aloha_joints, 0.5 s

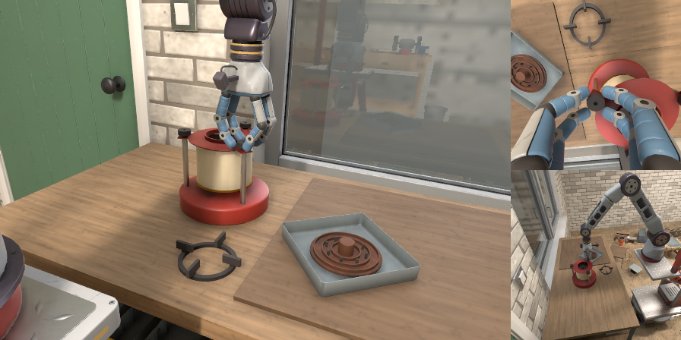R joints 7 31 110 0 38 -91, 733 -67 183, 0 0 -100, 12 99 0, 17, tips 19 -16 146, 18 16 147, -18 16 147, -18 -16 146. Torso joints 522. Camera 119 -330 402, 86 33 -39, 38 -93 4
[0.130, 0.549, 1.921, 0.004, 0.671, -1.584, 0.13, 0.019, -0.016, 0.146, 0.018, 0.016, 0.147, -0.018, 0.016, 0.147, -0.018, -0.016, 0.146, 0.522]

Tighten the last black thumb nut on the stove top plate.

[0.131, 0.546, 1.925, 0.006, 0.665, -2.799, 0.03, 0.019, -0.009, 0.146, 0.018, 0.010, 0.147, -0.018, 0.009, 0.147, -0.018, -0.009, 0.147, 0.522]
